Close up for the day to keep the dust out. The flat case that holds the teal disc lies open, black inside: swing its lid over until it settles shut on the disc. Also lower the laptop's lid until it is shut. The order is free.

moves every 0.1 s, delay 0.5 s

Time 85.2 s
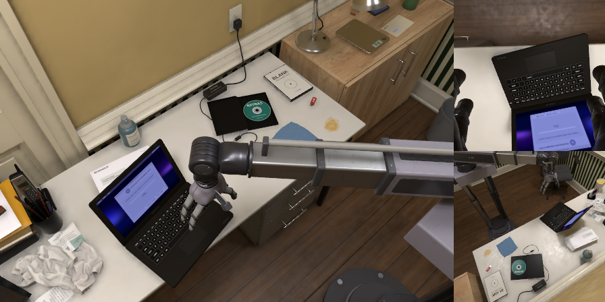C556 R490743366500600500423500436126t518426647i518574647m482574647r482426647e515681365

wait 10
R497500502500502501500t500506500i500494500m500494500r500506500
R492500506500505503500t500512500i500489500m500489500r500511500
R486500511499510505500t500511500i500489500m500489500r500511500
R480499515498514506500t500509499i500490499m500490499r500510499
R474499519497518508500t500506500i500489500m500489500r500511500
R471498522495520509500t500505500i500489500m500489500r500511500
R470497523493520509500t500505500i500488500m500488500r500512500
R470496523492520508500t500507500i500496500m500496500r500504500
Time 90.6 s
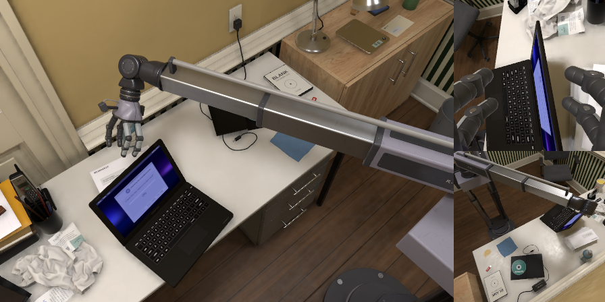C556 R422742415478574437433536565073t518455647i518544647m482545647r482456647e458696444

R500526500e500522499
R500525500e500522500
R500525500e500522500
R500523500e500522502
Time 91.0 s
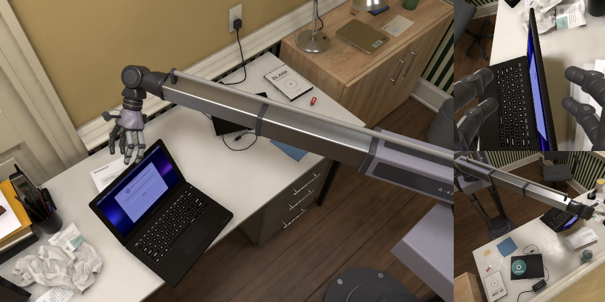C556 R422752415479574436433537565073t518455647i518544647m482545647r482456647e458706444

R500518500e501521503
R500510500e501512502
hold
R500499500
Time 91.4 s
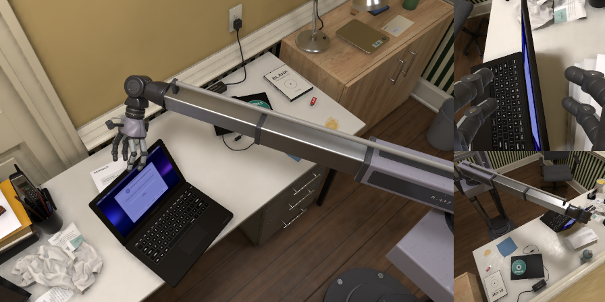C556 R422762415479574436433537565073t518455647i518544647m482545647r482456647e458716444

hold
hold
R503500498
R506500495
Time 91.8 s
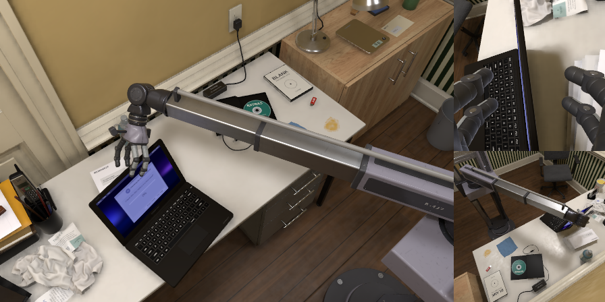C556 R422769415478573435433537564073t518455647i518544647m482545647r482456647e458724445

R511500491
R515499488499500500500
R518497487498500501500
R519496487497500501500
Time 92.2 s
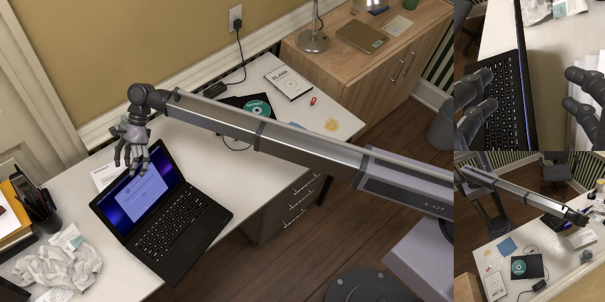C556 R422769415478573435433537564073t518455647i518544647m482545647r482456647e458724445

R520493486495500502500
R523491484494500502500
R528491479495502503500m500494500
R531493476497503504500i500496500m500492500
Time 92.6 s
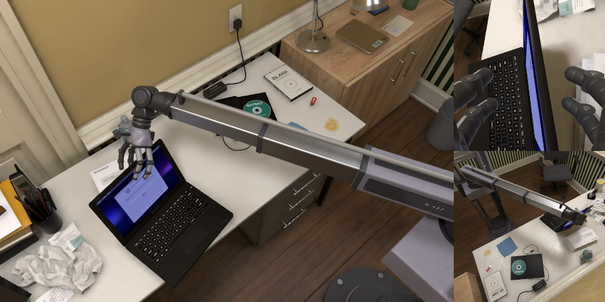C556 R426769411478573435433537564073t518455647i518544647m482545647r482456647e463724442

R533496473500505506500i500496500m500490501
R534499472502507506500t500499500i500499500r500498500
R534502470504508505500i500501500m500489501
R532504471505508504500t500496500i500505500m500493501r500496500
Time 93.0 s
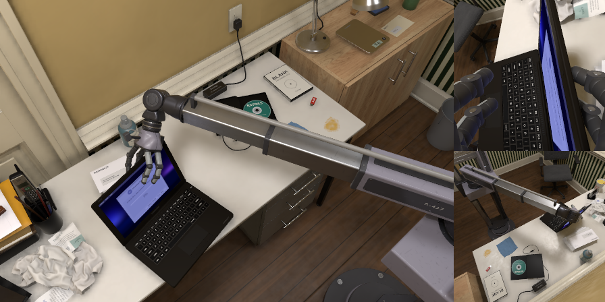C556 R435766405476568431432539562077t518455647i518548646m482551646r482456647e472724438

R531505469505509502500
R530505469505511500500r500497500
R529507469504511498500t500495500i500505500m500498501r500495500
R530509469505510496500t500498500i500503500m500496501r500497500
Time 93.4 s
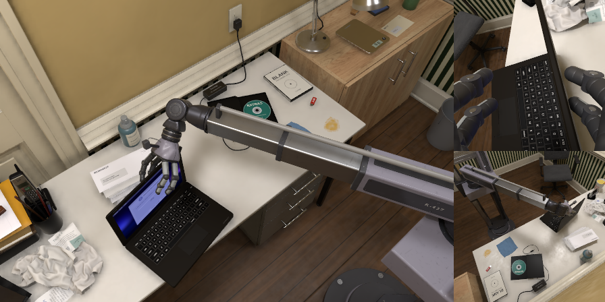C556 R448764395465566433434533567073t518455647i518544646m482550646r482455647e492724427

R528512471506506494500t500494500i500506500m500501501r500494500
R524513476506503493500t500498500i500502500m500498500r500498500
R518511482505501494500t500496500i500505500m500503500r500495500
R512508488504501496500r500497500
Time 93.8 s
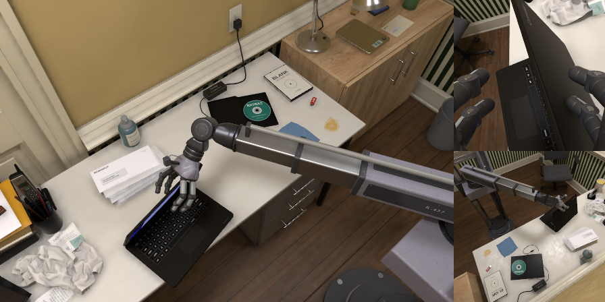C556 R459766384455568442441526576081t518451647i518548646m482549647r482452647e512724409

Rm500503500
R502502499501500499500i500501500
hold
R500500500m500500499
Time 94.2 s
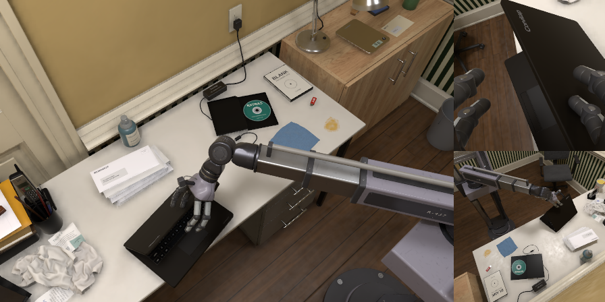C556 R472771371455577455452522585092t518446647i518554647m482553648r482446647e524724393

hold
R500504500e500504501
R500510500m500501500e500511501
R500517500e500517500
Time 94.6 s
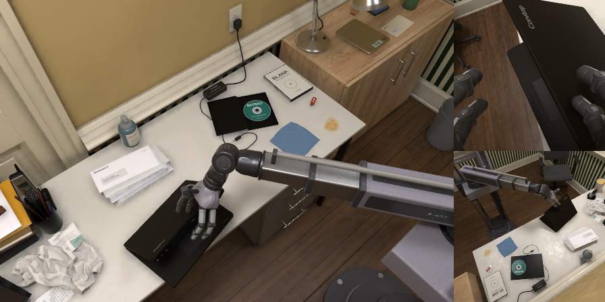C556 R475773368457580458454520586097t518444647i518557647m482556647r482444647e525724388

R500523500e499520499
R500529500e497522498
R500529500e497523499
R500527500e498522500
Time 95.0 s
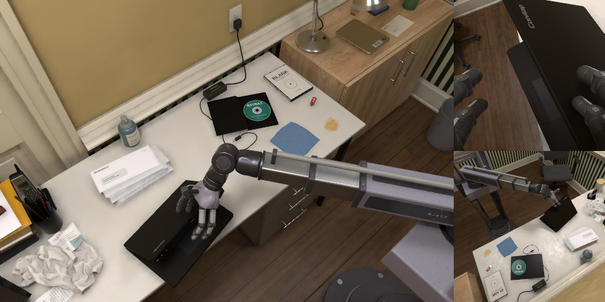C556 R475774368457580458453520586097t518444647i518557647m482556646r482444647e525724388

R500525500m500499500e500522500
R499525499e499522500
R499526500e499522500
R500526500e499522500
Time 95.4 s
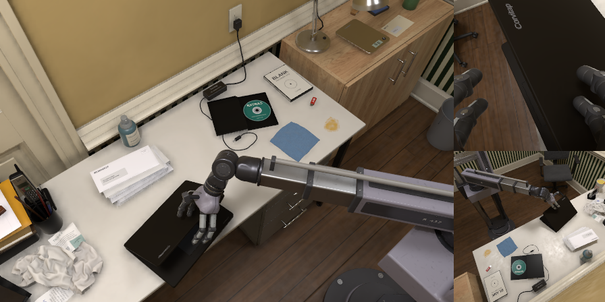C556 R475783368458581459454519587097t518444647i518557647m482557646r482444647e525733388

R500526500e500522500
R500524500e500522501
R500519500e502522503
R500512500e502515502
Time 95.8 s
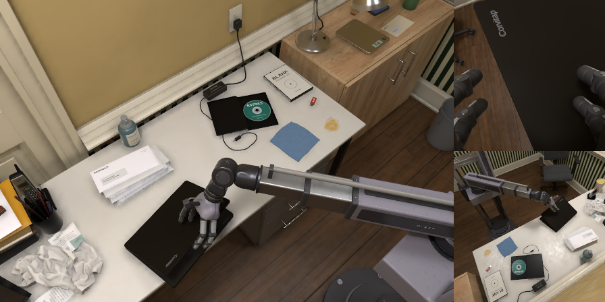C556 R475792368458581460454519587097t518444647i518557647m482557646r482444647e525743388

R500505500499500500500
Rm500502502
hold
Rm500504503
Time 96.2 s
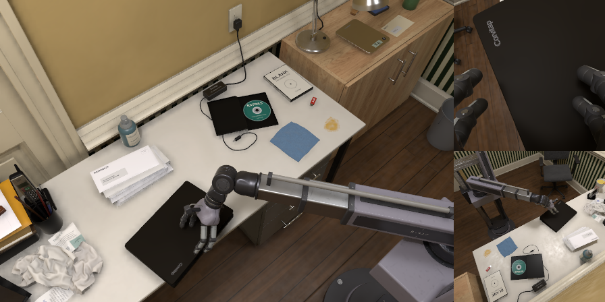C556 R475803368458581459454520587097t518444647i518557647m482556646r482444647e525753388

hold
R500500500494501497500t500505500i500495500m500492502r500505500
R501497503492501499500t500510500i500489500m500486496r500510500
R501493508491502501500t500511500i500488500m500486495r500512500
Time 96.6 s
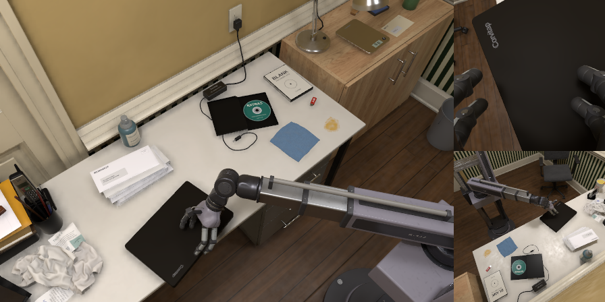C556 R475805369456580461453516587097t518444647i518557647m482554645r482444647e526756387

R502488515491504505500t500508499i500488495m500486491r500512495
R503486525493507507500t500505497i500488489m500488488r500512489
R503490533497512507500t500504495i500488485m500488490r500512485
R504494539502516506500t500506492i500489489m500490495r500510489
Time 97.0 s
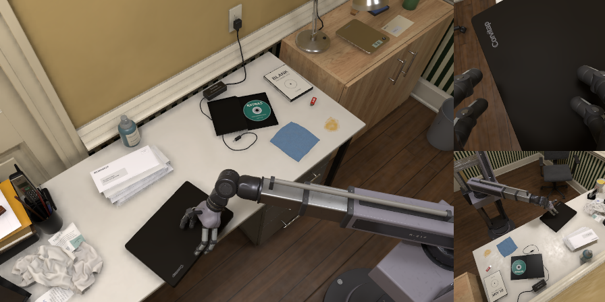C556 R475805369455581462453515587097t518444647i518557647m482554646r482444647e526756387

R505498541506519505500t500508489i500490494m500491498r500510494
R505500544508521503500t500511489i500490498m500488499r500510498
R504501545508522502500t500509493i500488500m500495500r500512500
R504501545508521501500t500507497i500495500m500495500r500505500
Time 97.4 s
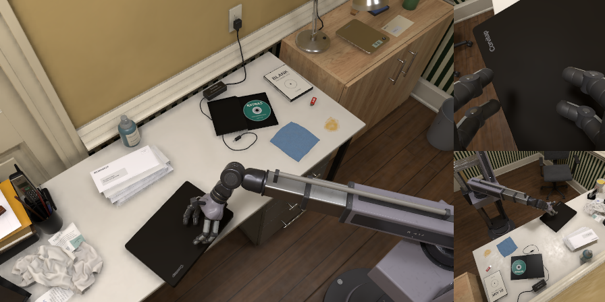C556 R475802373449575457455520587069t518456646i518541644m482537638r482459644e532757395

R504502546509522500500t500506499i500495500m500497500r500505500
R504502545509522499500t500505500i500497500m500497500r500504500
R503502544509522498500t500507500i500497500
R502502545509522497500t500506500
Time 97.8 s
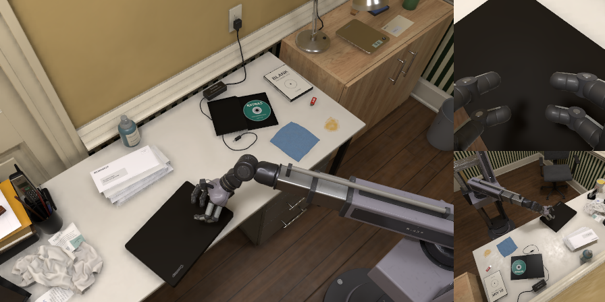C556 R477800394433571478480512597042t518467634i518525630m482522630r482475631e542756399

R502502546509522496500t500505500
R502502546508521495500t500500499i500498499m500498499r500502499
R502501547507522494500t500503498i500494497m500494497r500506497
R502501546506522493500t500501500i500499500m500499500r500501500
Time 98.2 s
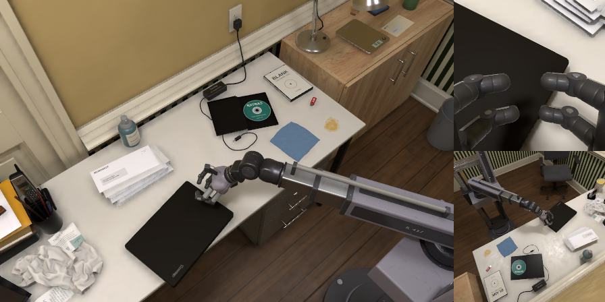C556 R479801414431572508512500599026t518476630i518518631m482517630r482482631e544756401

R502501548506522493500t500502501i500502501m500502501r500498501
R502502546504521492500
R501503545503521492500m500502501
R501504543501520492500
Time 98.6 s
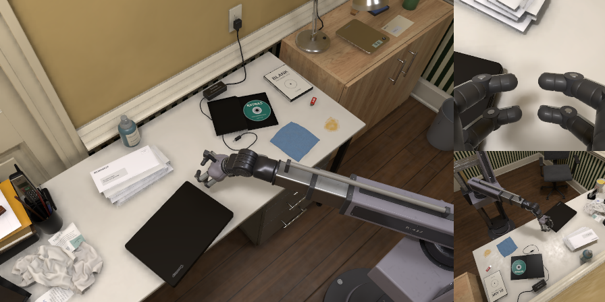C556 R480802435442573537542487590018t518482630i518516630m482516630r482485631e539757403

R501506542498519492500
R501508540496517492500
R501509538494516493500
R501510537492515494500
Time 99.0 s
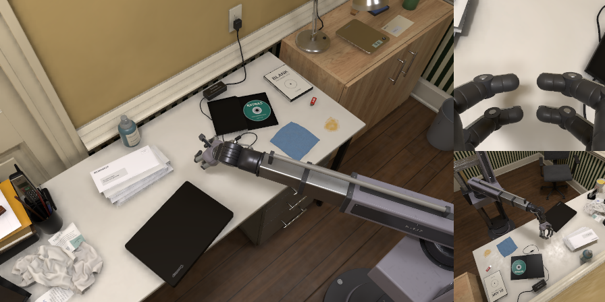C556 R482802456465575557566476571016t518484630i518515630m482515630r482485630e526756412

R501510537491515495500
R501509536491514496500
R502509536491514497500
R502508535491513498500
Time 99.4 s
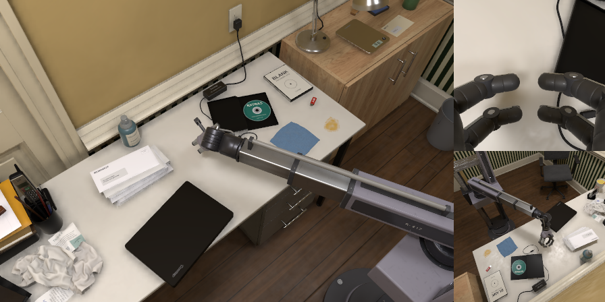C556 R483805474491579561580469552016t518484631i518516630m482516630r482485630e512756426

R501507532492512499500
R501505525494509500500
R502503517496506500500
R501502509498503500500
